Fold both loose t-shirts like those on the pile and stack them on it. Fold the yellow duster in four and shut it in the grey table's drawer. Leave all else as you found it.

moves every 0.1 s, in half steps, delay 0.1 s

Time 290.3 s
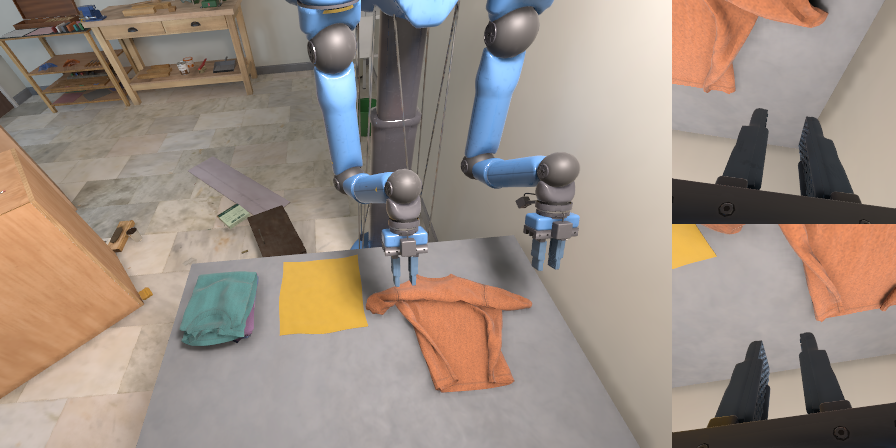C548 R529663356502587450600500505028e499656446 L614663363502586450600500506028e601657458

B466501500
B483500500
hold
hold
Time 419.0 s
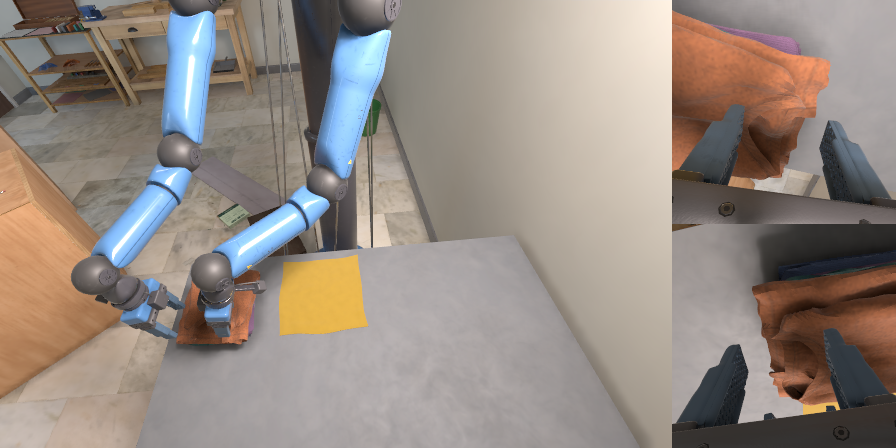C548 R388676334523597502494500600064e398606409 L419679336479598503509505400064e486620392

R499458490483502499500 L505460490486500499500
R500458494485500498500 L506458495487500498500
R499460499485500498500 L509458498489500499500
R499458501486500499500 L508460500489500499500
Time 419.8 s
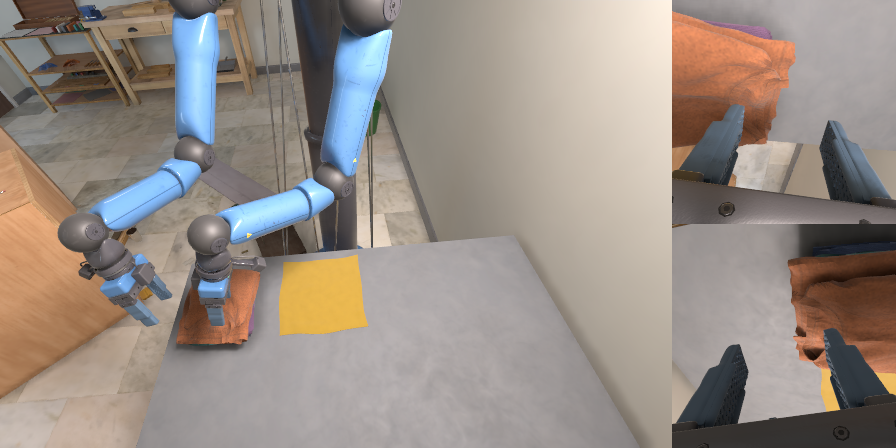C548 R388657334524594478495524597064e399615422 L422661336480597484509486401064e491623398

R501478510492500500500 L507476507494500500500
R500488506 L504488504497500500500
hold
hold
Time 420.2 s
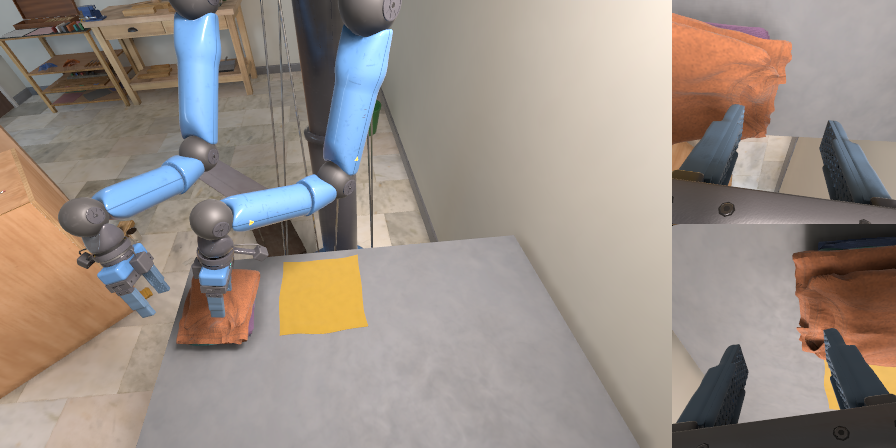C548 R388654336524593474495528596064e400616424 L424658337480596481509483402064e491623400

hold
hold
B498502504
B492506515
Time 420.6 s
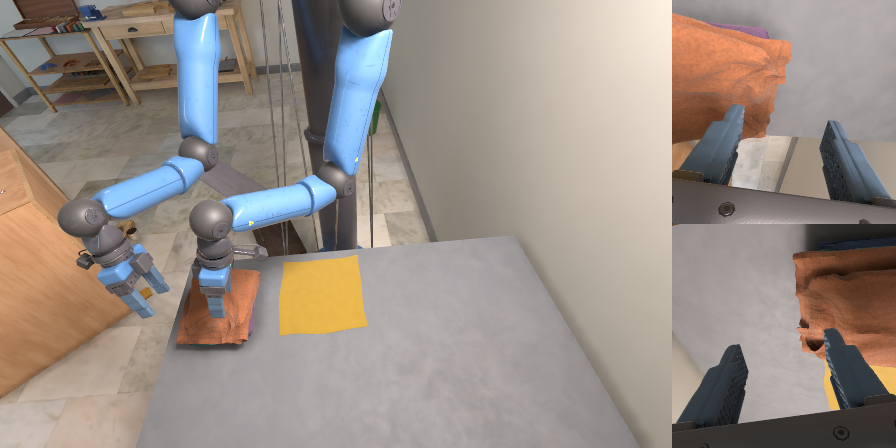C548 R388654335525593474495528596064e400616424 L424658337480596482509483402064e492623400

B483512530
B475517544
L514496504499500501500 B469521556
B465524564
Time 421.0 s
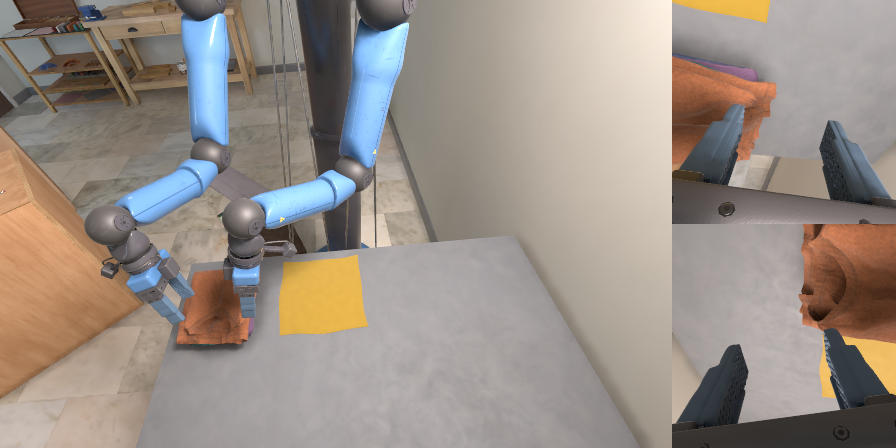C548 R420654331528593478480528594064e416616421 L456658338484596479524483404064e510623409

B463526568
B463525567
B466522563
L493498501 B471519555
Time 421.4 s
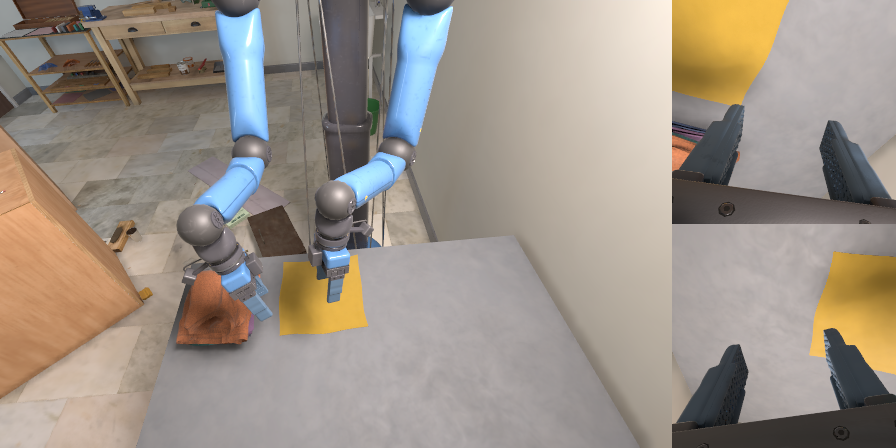C548 R464654334531594484462528588064e441616421 L497658348488596476542483411064e536623428

B477516543
B485511529
B494505513
hold
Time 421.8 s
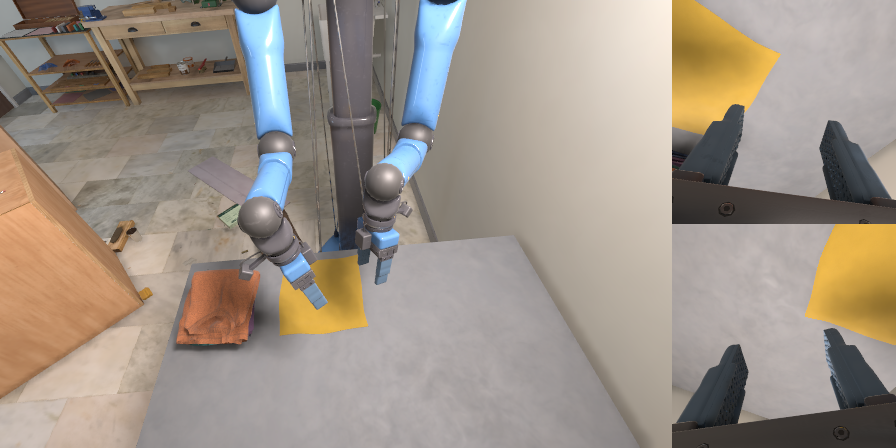C548 R479654338532594486456528585064e453616423 L511657354489596474549482414064e546623438

hold
hold
hold
hold
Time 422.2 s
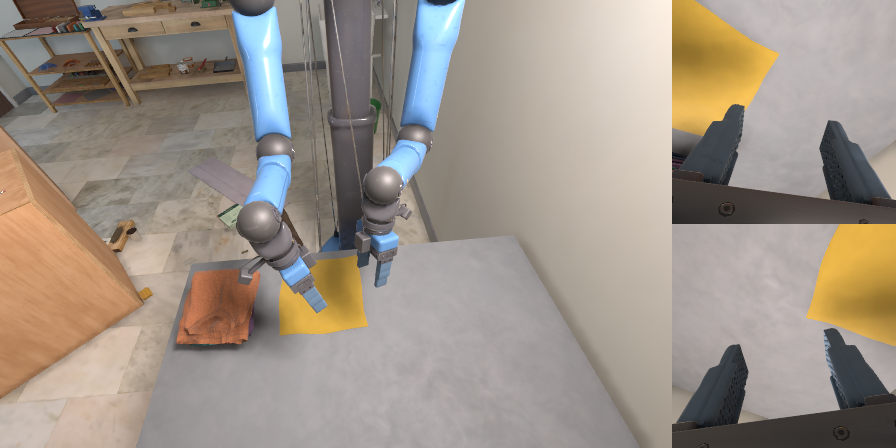C548 R477655336533593487456528585064e452616422 L510658352490596475548483414064e546623438

hold
hold
R499500499
hold
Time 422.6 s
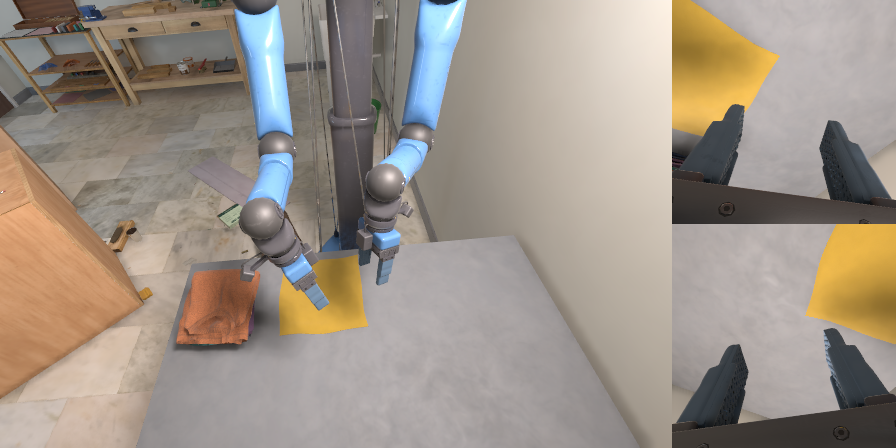C548 R478654337533593487456528585064e453616423 L510658353490596475548483414064e546623438

hold
R500508500e500508500 L500506500e500508500
R501520501e500522500 L501520501e500522500
R501536501e500536500 L503536503e501536501
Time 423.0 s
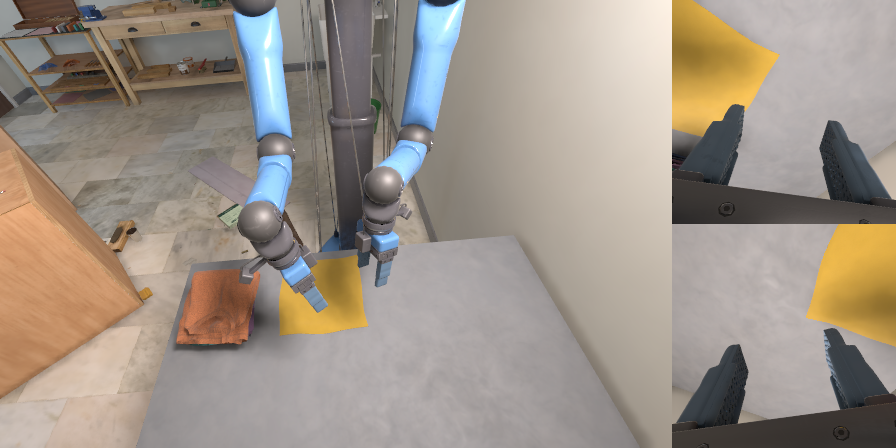C548 R478657337533593487456528585064e452618422 L510660352490596475548482414064e546626438

R500548500e500542503 L501548501e501542501
R500550500e500542503 L499550499e501542501
R500544500e500540503 L499546499e500540500
R500540500e500540500 L499540501e500540500
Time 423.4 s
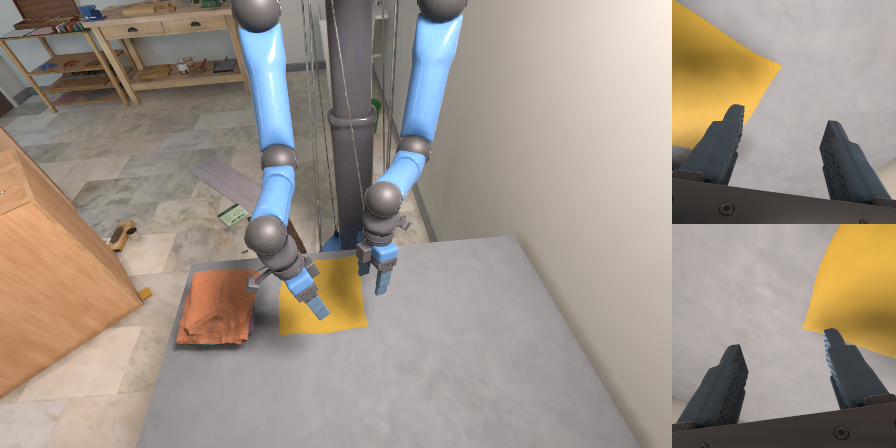C548 R478667337533593487456528585064e452627423 L510671352490596475548483414064e546635438

R500536500e500540500 L500538503e500540500
R500534500e500540500 L501536501e500540500
R500528500e500540497 L501528501e500540497
R500516500e500526497 L500514500e499526496
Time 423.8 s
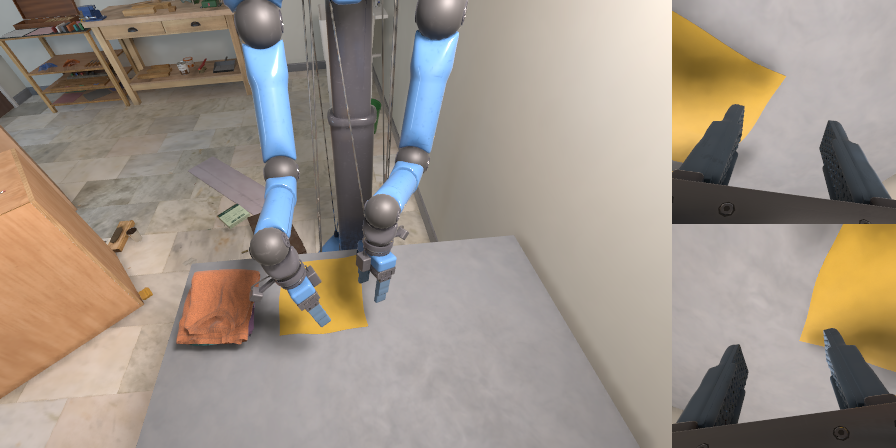C548 R478675337533593486456528585064e452636423 L510678353490596475548483414064e546644438

hold
hold
R500500503
hold
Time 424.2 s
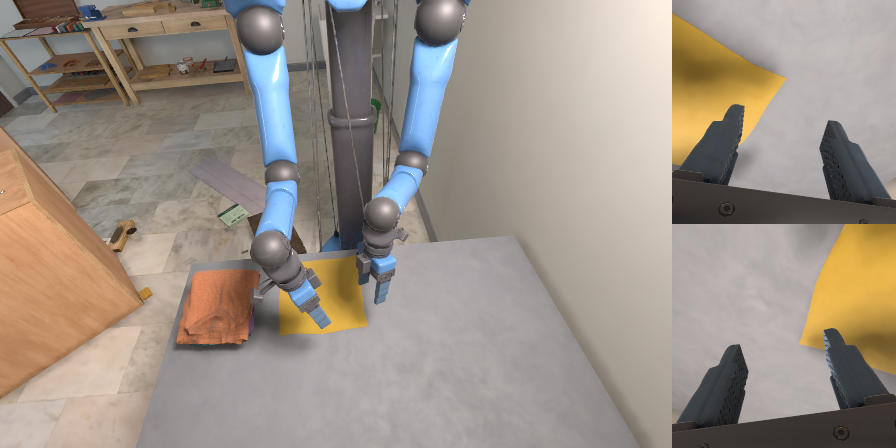C548 R478675337533593487456528585064e452637422 L510679352490596475548483414064e546645438

R499500501500500500470 L500500500500500500470
R489504502501504501500 L495502497501504499500
R476510506504510504500 L488506492504510499500
R461518511508516509500 L478512487507516496500
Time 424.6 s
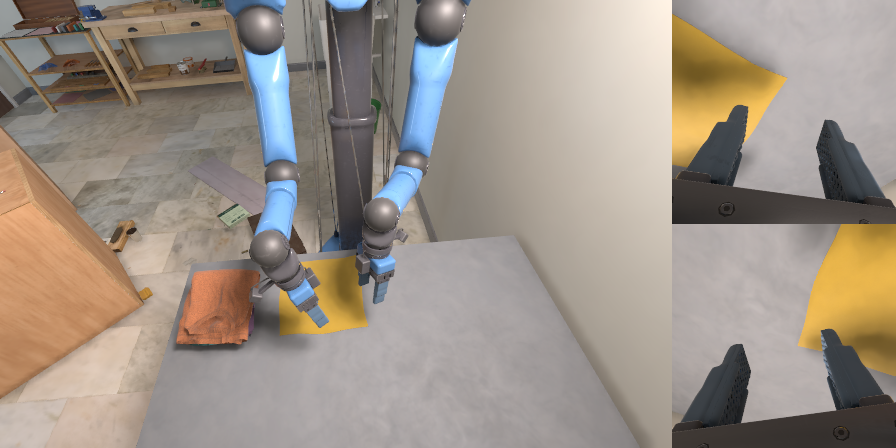C548 R475676337531594487459526587046e452638423 L509679352490597477545484412044e545644436

R451526514509520510500 L473518484509520495500
R448532514511522512500 L471524483510522493500
R450536513514524512500 L475528485510524493500
R455538513514524512500 L479532486509524495500
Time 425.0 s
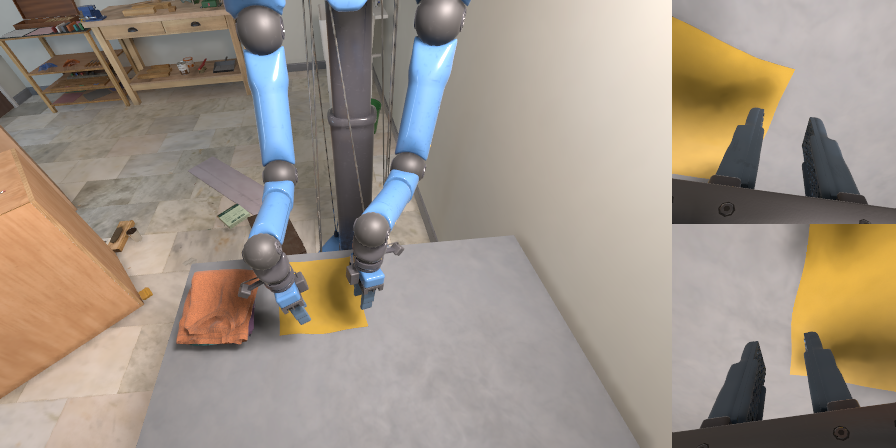C548 R464683340521597491472515595034e450639425 L503685348491599486529489405034e541640428

R461540511511524512500 L482534489509524495500
R467542508511524512500 L486536494512522495500
R473544508511522512500 L489538494512522495500
R478544506509518510500 L495540494509518495500
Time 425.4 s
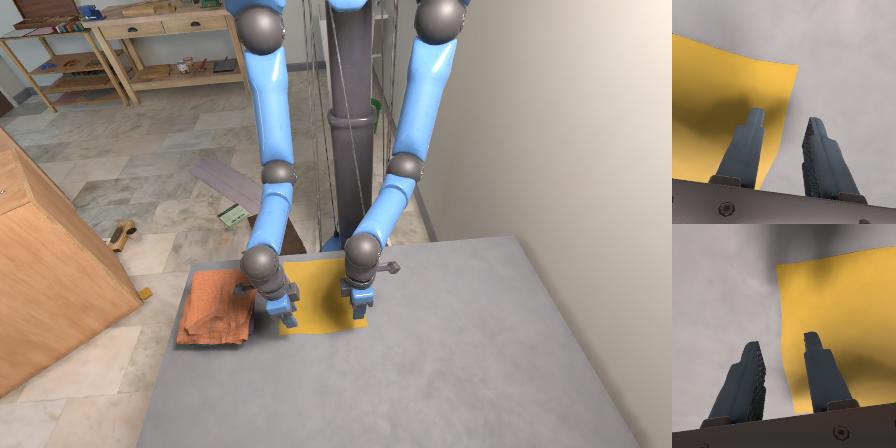C548 R457693342511599496489505599034e449638424 L500693346493600495512496401034e537636421

R484548503510514508500 L497544497507514496500
R489552502510508505500 L500550500507508499500
R493556501507502502500 L501556499506502500500
R496550501504500502500 L501550499504500502500
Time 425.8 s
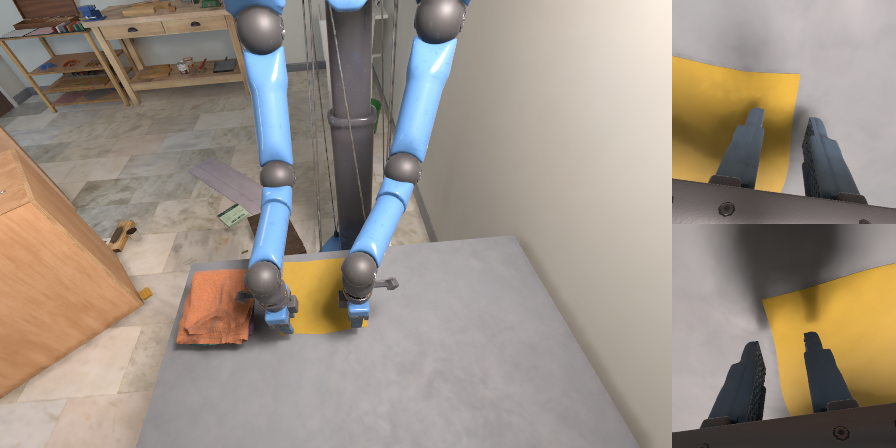C548 R454704343507600503495498600034e449636421 L500704345495600502505502400034e535633416

R497536500 L500538500503500500500
R500520500500500500500 L500522500
L500506500
hold
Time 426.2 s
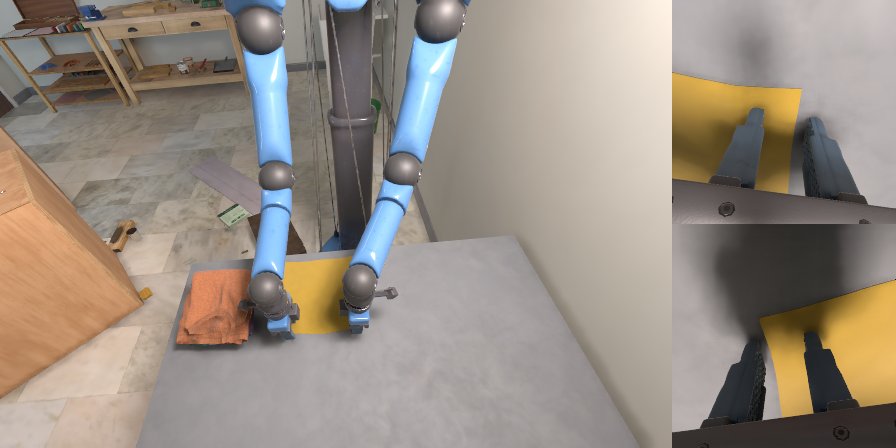C548 R454710342507600504495497600034e449635419 L500710345495600503505503400034e534631414

hold
hold
hold
hold
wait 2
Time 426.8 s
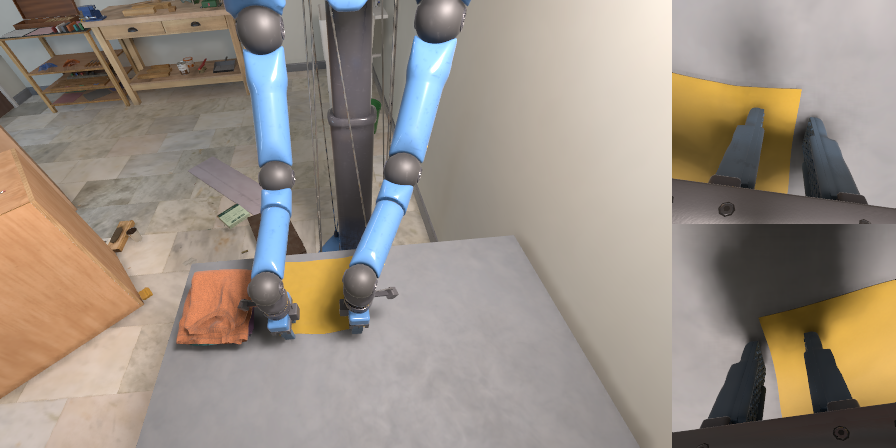C548 R454710342507600503495497600034e449635419 L500710345495600503505503400034e535631414

R500500500 L501500499
R500504500 L501504499
R500506500 L500506500
R500506500
R500506500 L501504501
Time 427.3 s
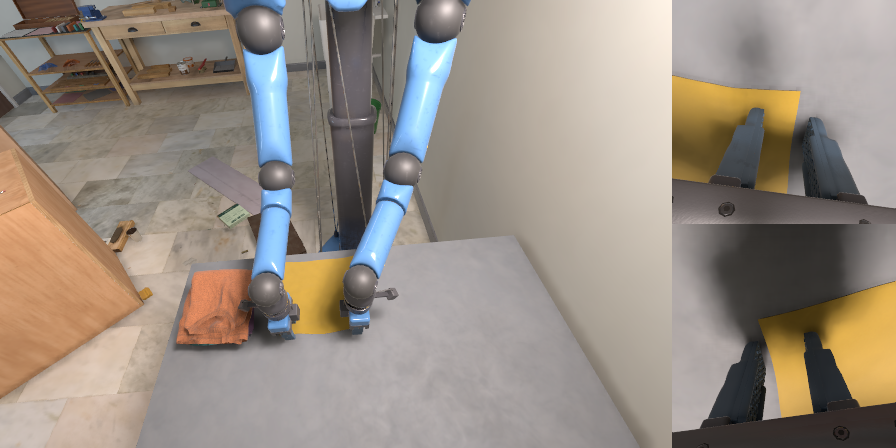C548 R454710343507600503495497600034e449635419 L500710345495600503505503400034e534631414

R500508500
L500506500
hold
hold
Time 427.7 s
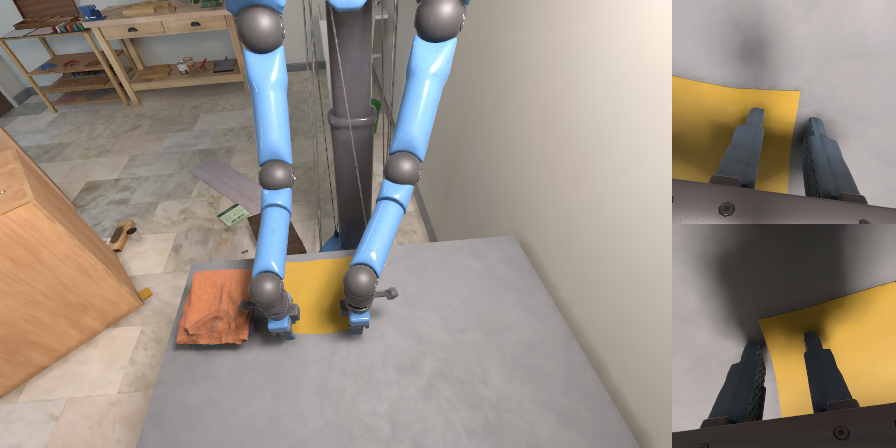C548 R454710343506600503495497600034e449635418 L500711345495600503505503400034e534631413

hold
R501508501501500499495 L500506500501500501495
L500506503
R501508504501500499490 L500506506500500500490
R501508507
R500508508500500500494 L500506506500500500491
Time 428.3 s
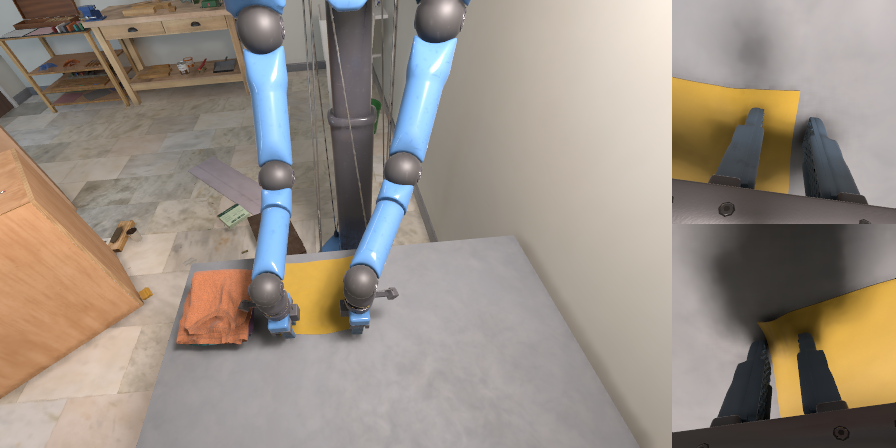C548 R454710343507600504495497600024e449635419 L500710346495600503505503400024e535631414

R500508508 L500506506
R500508506500500500495 L500506506501500501493
R500508508 L501506507
R500508506501500499496 L500506506500500500497
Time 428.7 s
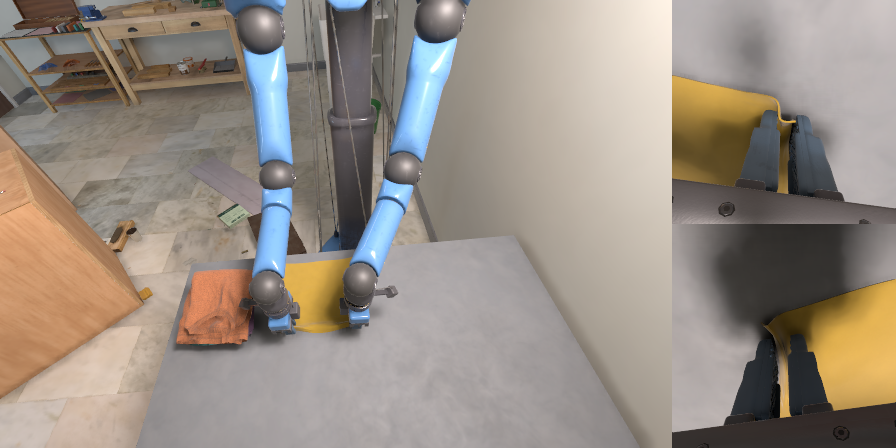C548 R454710344506600503495497600013e449636420 L500710347494600503505503400013e535632415

R500508508 L500506506
R500508506501500499497 L500506506500500500497
R500508508 L500506508
R500508508 L500508506500500500495
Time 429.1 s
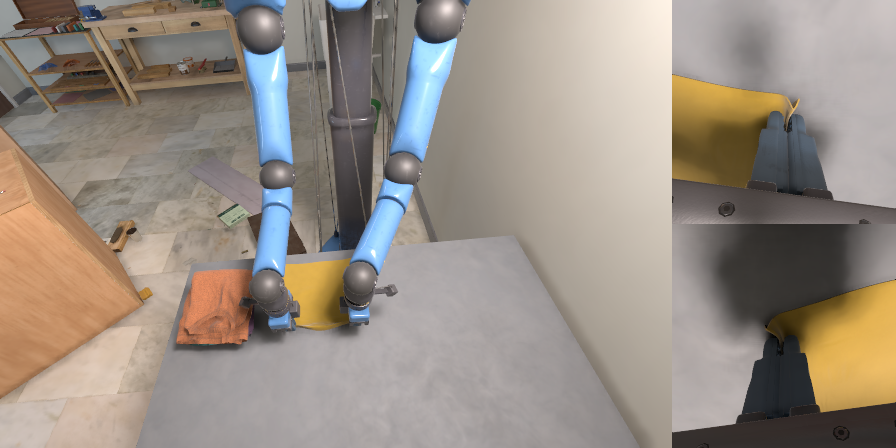C548 R454710345507600504495497600003e449637421 L500710348495600503505503400004e535633417

R500508508 L500508506
R500508508500500500500 L501506507
L500506506503500500500
hold
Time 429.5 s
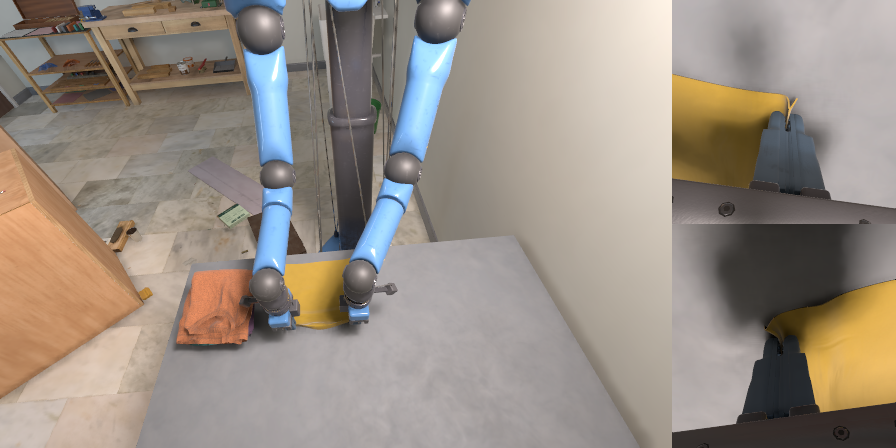C548 R454710346506600503495497600003e449637422 L500710349495600502505503400002e535634417

L500508503
R500510503
R500508503 L500506503
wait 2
R500500506 L500498506500500500500
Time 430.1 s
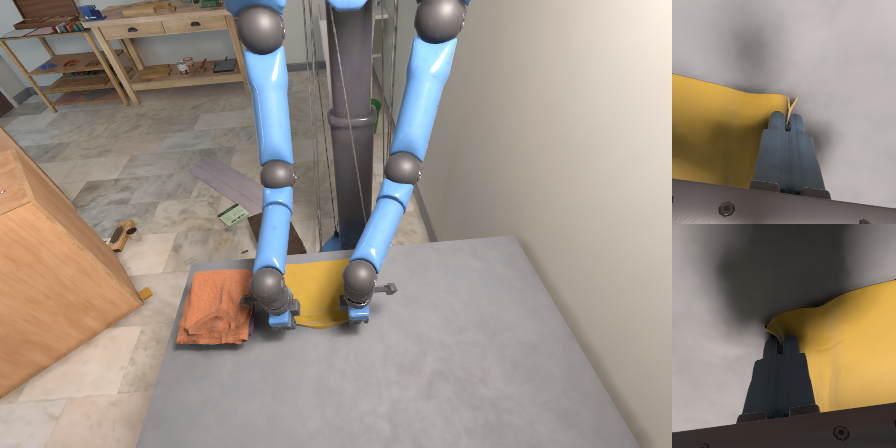C548 R454710346506600503495497600003e449637422 L500710349495600503505503400002e535633417

R500490508499500499500 L500486508497500500500
R498474510 L498472510
R499464514496500498500 L499464514494500500500
R499464520493500498500 L499464517492500500500
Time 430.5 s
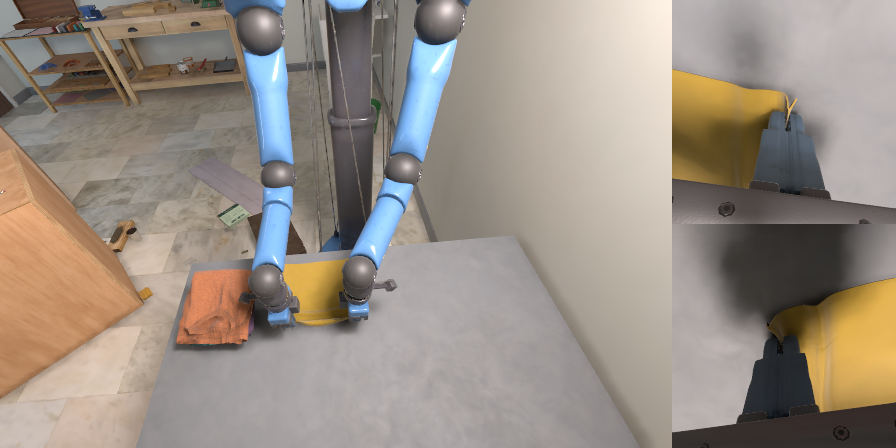C548 R453706348507600502495499600003e449640427 L499705351495600500505501400002e537637422

R499466523490500498500 L500466521492500500500
R500468524489500499500 L499468525492500500500
R500470527490500501500 L498470528489500499500
R500474530490500501500 L500474530489500499500
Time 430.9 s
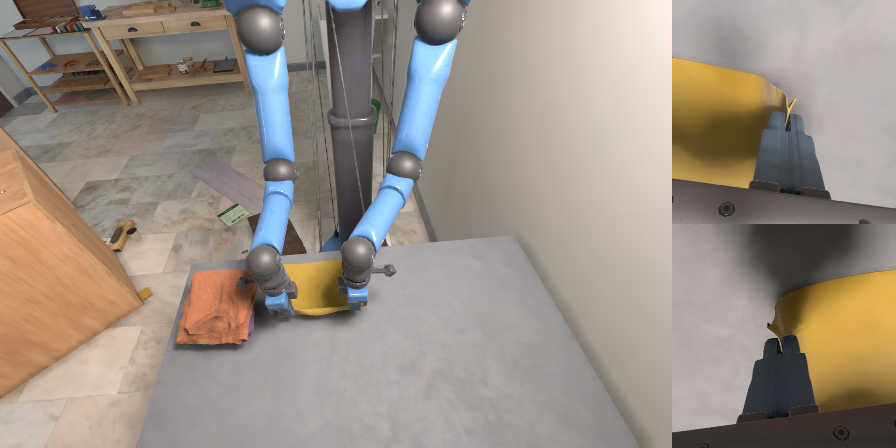C548 R453699352508600495495506600003e449644437 L499699355495600494505494400002e540641431

R498478531489500499500 L498478531489500499500
R498482534489500499500 L498482534489500499500
R500484535489500499500 L500484535489500499500
R498486537489498499500 L498486537489500499500
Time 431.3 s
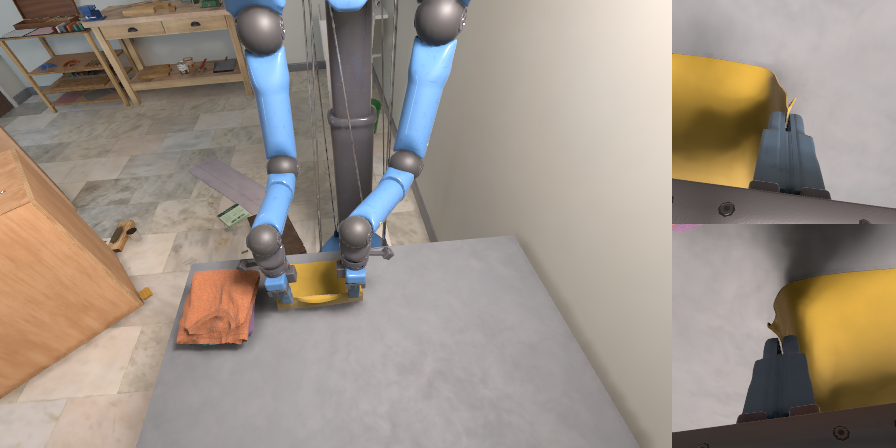C548 R453694359508599486495514599003e449647449 L499694362495599485505485401002e543645440

R498488537489498499500 L498490537487498501500
R499492538489500499500 L498492537487500501500
R498496540489500499500 L499494538487500498500
R498500537489500499500 L499500538489500499500
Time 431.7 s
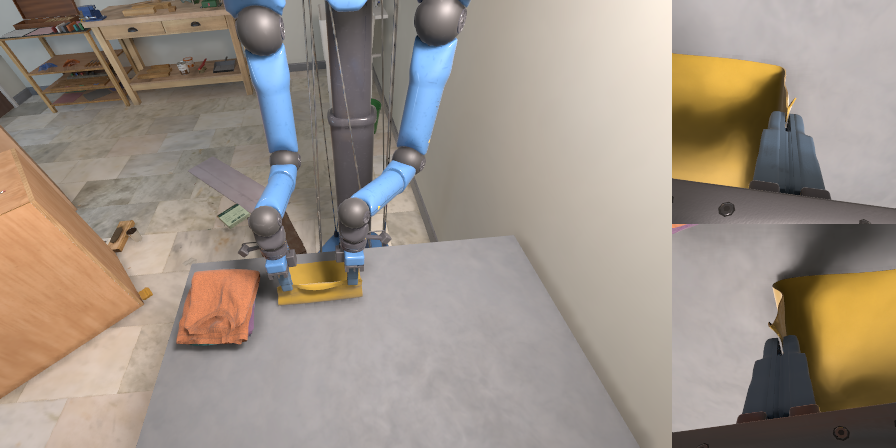C548 R452692369509597476494524597003e449649462 L498692372496597475505475403002e547647450

R498504537489500499500 L498506537489500499500
R499510538489500499500 L498510537489500499500
R499514538489500499500 L499514538492500500500
R498516537489500499500 L498516537490500501500
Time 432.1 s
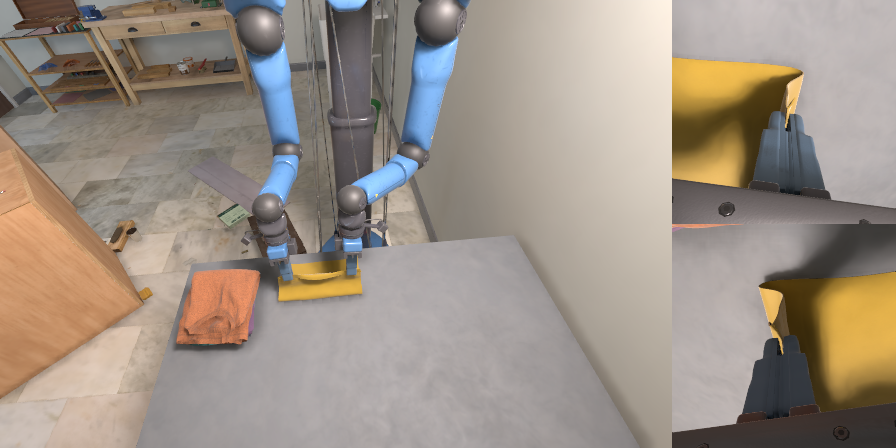C548 R452693376509595469495531595003e449648475 L498693379497595468505468405002e552649458

R500518535492500500500 L497518535489500499500
R500520533492500500500 L498520534489500499500
R498522531490500501500 L500522530492500500500
R497520524492500500500 L500520524493500501500
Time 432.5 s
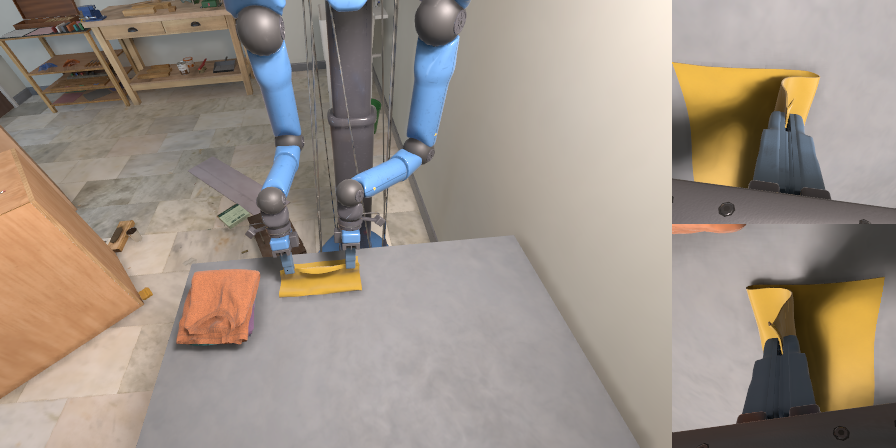C548 R452698384510592462495538592003e450647487 L497697387497592461505461408002e558649464

R499516517494500500500 L499516517494500500500
hold
hold
L500500500
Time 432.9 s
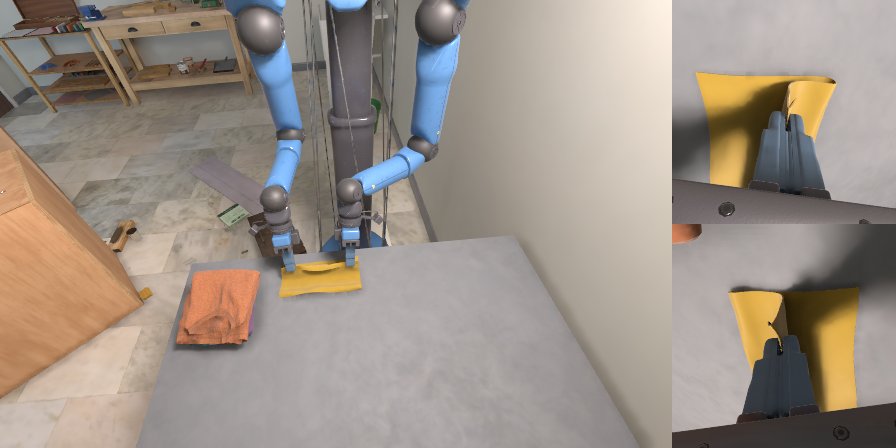C548 R451700387510591459495541591003e450646490 L497700389497591458505458409002e560649466

R500500500
hold
R500504506497500500500 L500504506499500501500
R499508511 L499510511497500500500
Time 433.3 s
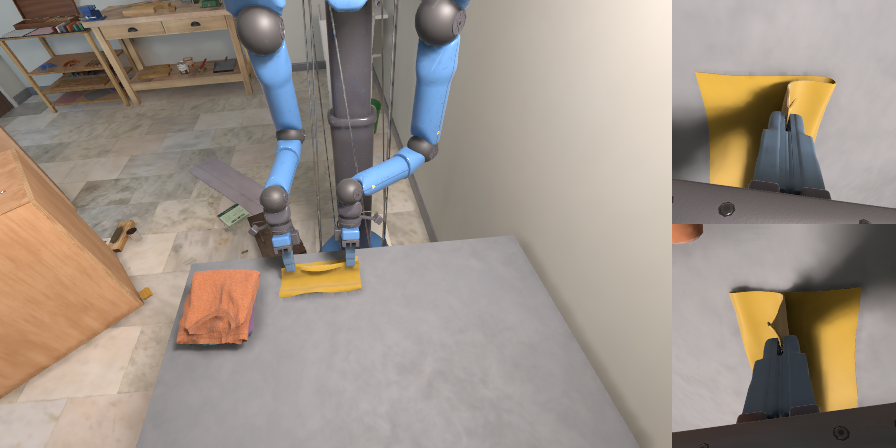C548 R451700387510591459495542591003e450645491 L497700390497591458505458409002e560649466

R501514516494502500500 L501516516494502500500
R499520517494502500500 L500518518494502500500
R499522520494500500500 L499522520494500500500
R500522518494500500500 L499524517496500501500
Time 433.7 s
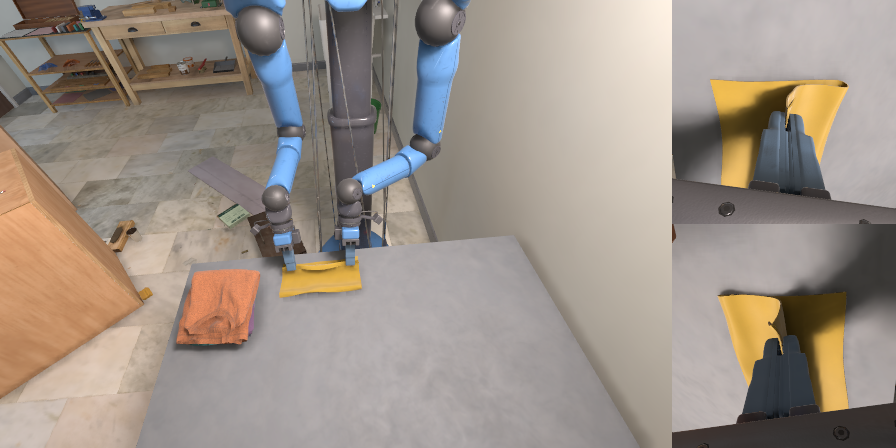C548 R451704390510589456496545589003e451644496 L497704393497589455504455411002e563648468

R501520513 L501520513
R500514508497500500500 L500514508497500500500
R498506504
hold
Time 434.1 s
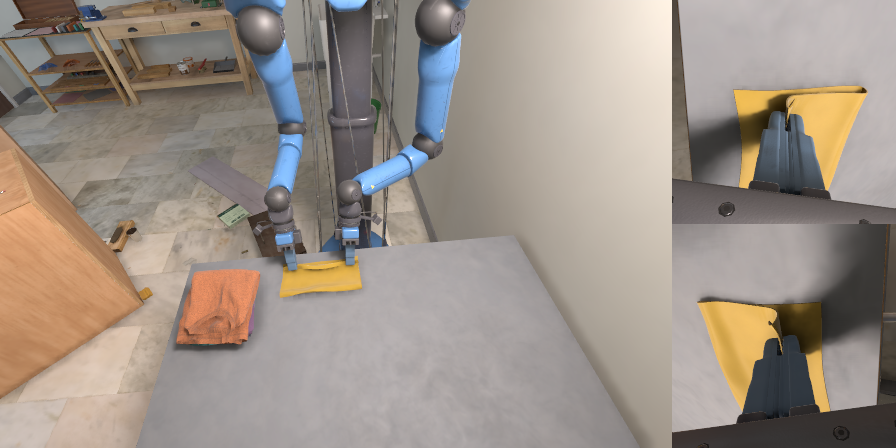C548 R451708393510588453496547588003e451643499 L497708396497588453504453412002e564648468

R500500500 L500500500
hold
R500500500500500500525 L501500501500500500526
R500498503 L500496503
R501496504501500501500 L498494504
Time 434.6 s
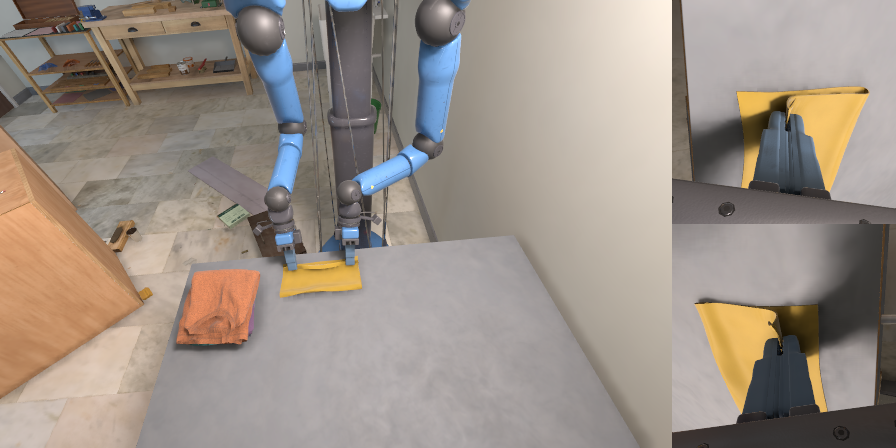C548 R451708393510588453496547588003e451643499 L497708396497588453504453412002e565648469

R501494504 L500494506503500500500
R500494506503500500500 L500496506
R500496506 L501496504
R500496506 L501496504
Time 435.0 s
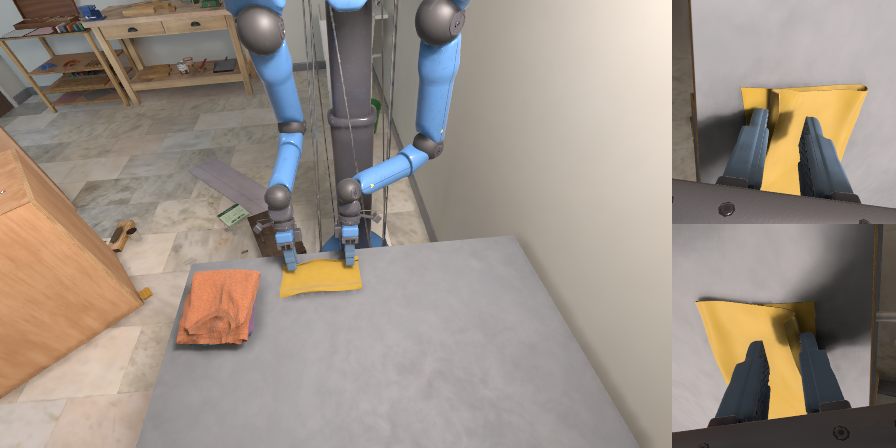C548 R451707394509589455496546589028e451643500 L497707397497589454504454411028e565648469

R500494506 L500496506
R498494504501500501500 L500496506503498500500
L500496503
L500498500500500500500
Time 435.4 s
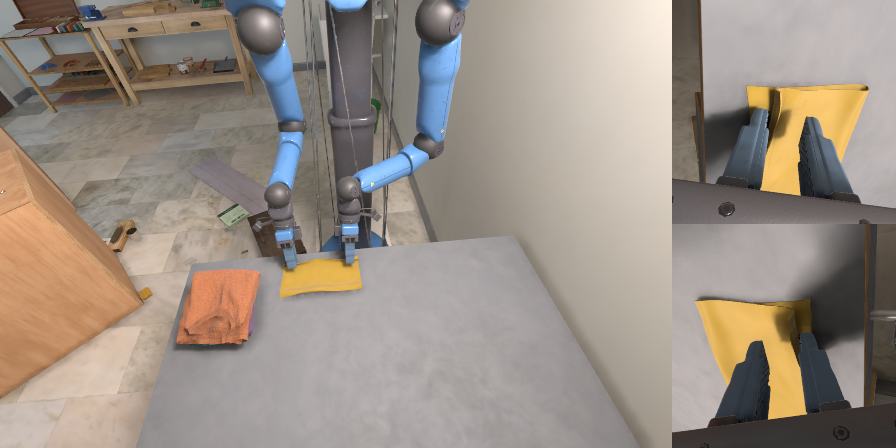C548 R451706395509589455495545589028e451642500 L497706398497589455505455411028e565648469

hold
hold
R502492509503500500500 L500494508503500500500
R502486517507500499500 L499486517506500500500
R500478521509500498500 L499476520508500500500
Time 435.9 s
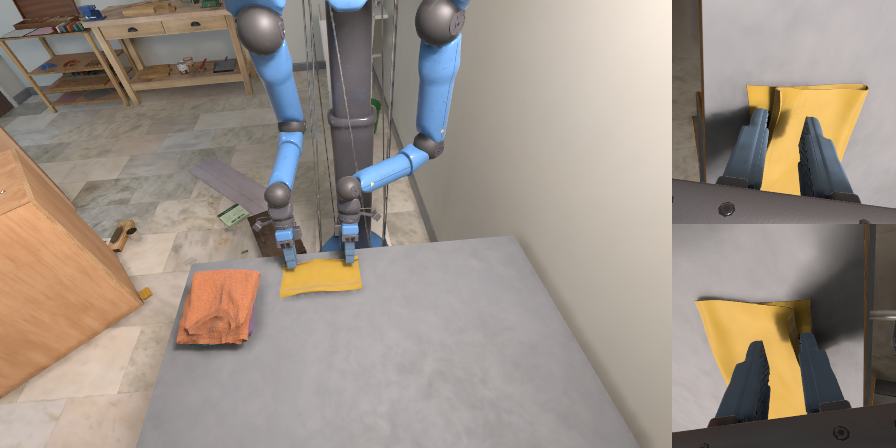C548 R451705396509590457495544590028e451642501 L497705399497590456505456410028e566648469

R499470523510500499500 L500470521510500499500
R498468515511500501500 L501468516513500499500
R498468507514500501500 L500468508514500501500
R500466500514500501500 L499466501514500501500
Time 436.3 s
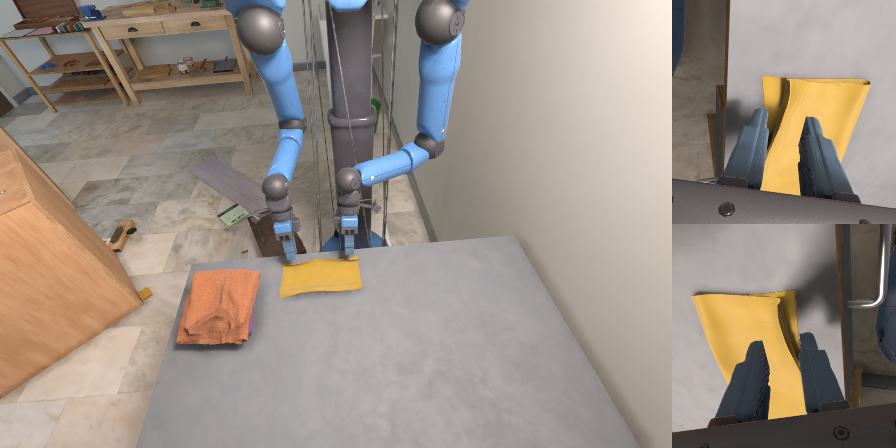C548 R451699400509593464495537593028e451642500 L497698403497593463505464407028e565648469

R500464494513500499500 L499466496511500501500
R500470492510500499500 L499470493508500500500
R500478492507500502500 L500478494507500499500
R500488494504500502500 L500488497
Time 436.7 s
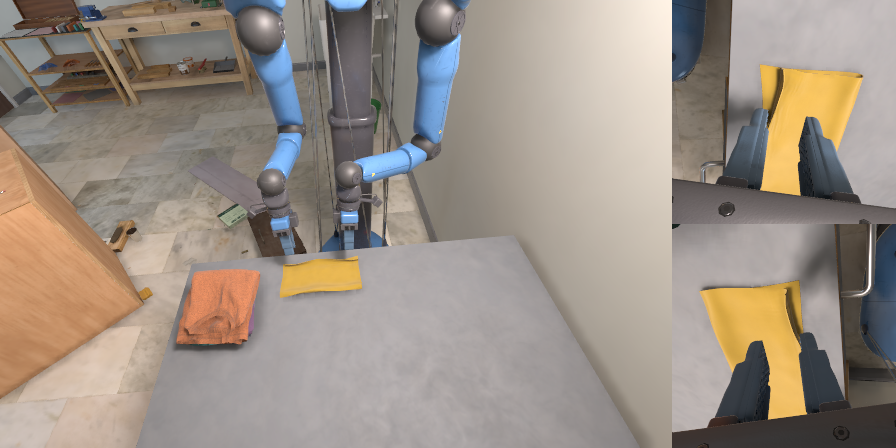C548 R451692399509596472496529596028e451644494 L497692402496596471505471404028e561649467

hold
hold
hold
B499501497
B496501488
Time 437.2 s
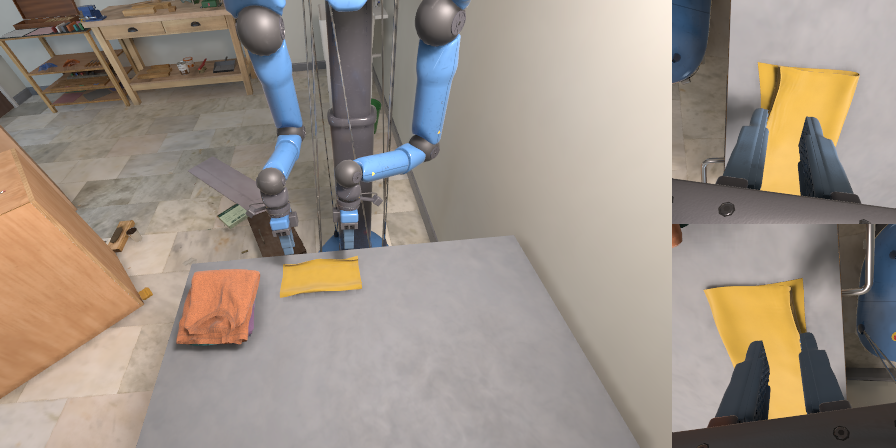C548 R451691399508596473495527596028e451645494 L497691402496596472505472404028e561649466

B491502474
B487503461
R500498506 L501498504500500500500 B484505450
L501498504 B481506440
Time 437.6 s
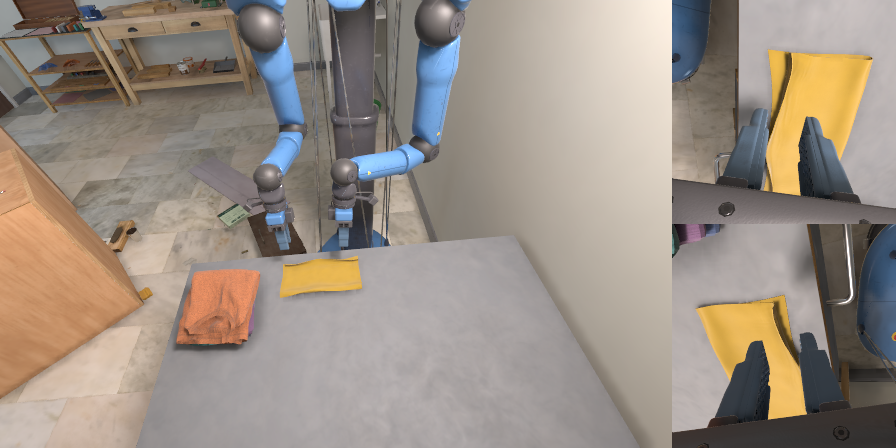C548 R444691408506596473504527596028e454645505 L490691407494596473496472404028e560649465

B479507433
B478507428
B478507427
B478507428
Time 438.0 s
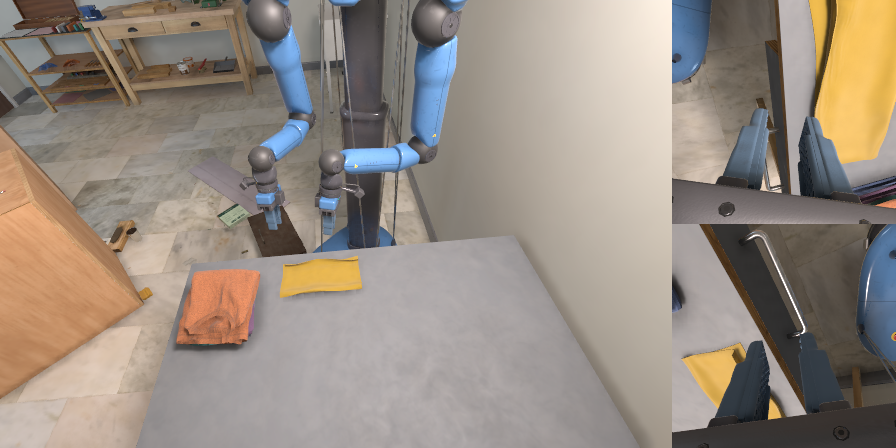C548 R433691431500596472524527593028e463645524 L478691421488596475476472407028e558649463

B479507432
B480506438
B483505447
B487503458
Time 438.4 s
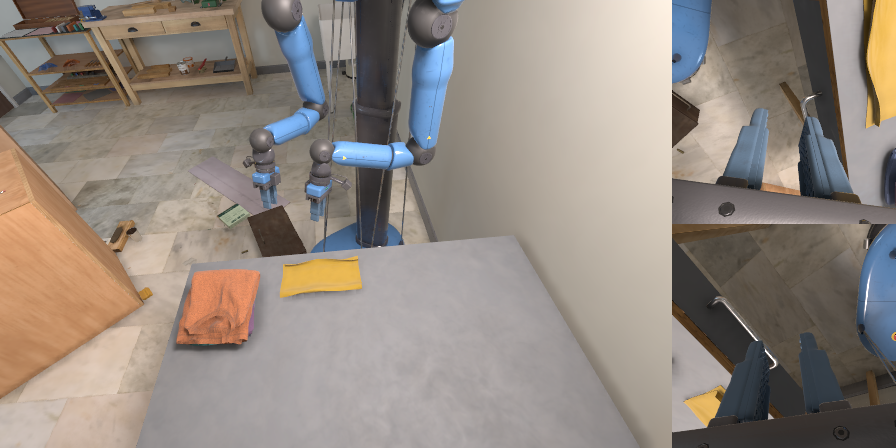C548 R427691457494596472544528586028e474645540 L469691438483596478457472414028e557649461

B491502471
B495501484
hold
hold
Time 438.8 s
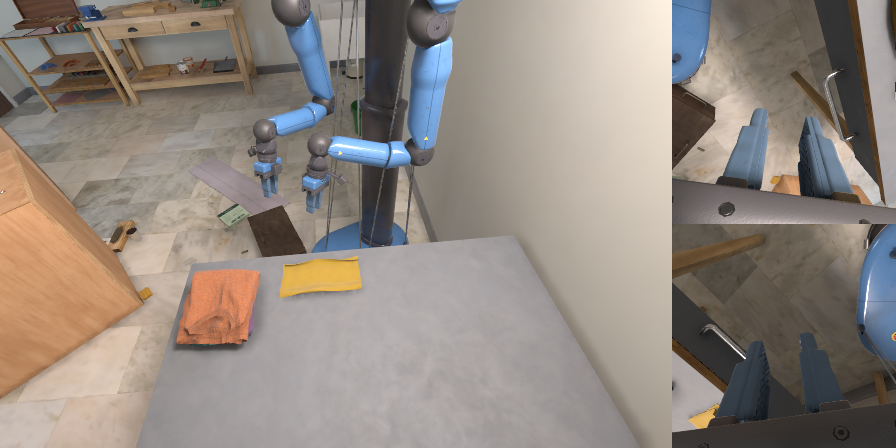C548 R427691464492596473549528583028e478645544 L467691442482596479452472417028e556649461

hold
hold
hold
R501500499500498500503 L500500494501494501506
